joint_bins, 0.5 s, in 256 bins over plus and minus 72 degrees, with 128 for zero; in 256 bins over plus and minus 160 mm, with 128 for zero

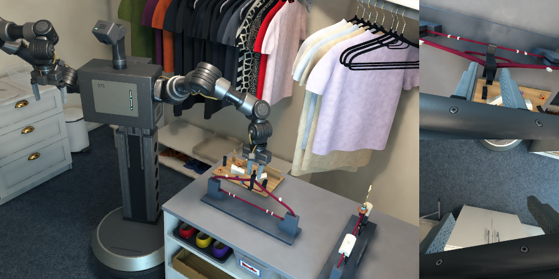R joints 143 32 -89 127 -83 53 -171, 337 -190 461, 0 0 -100, 0 100 0, 110. L joints 126 26 109 95 51 29 -61, 347 678 229, 0 0 -100, -44 -90 0, 34. Torso joints 751. Base. Camera 1605 664 1111, -85 -12 -51, -17 98 4

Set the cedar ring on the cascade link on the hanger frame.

128 128 128 128 128 128 128 255 145 121 115 139 127 136 134 80 127 128 128 128
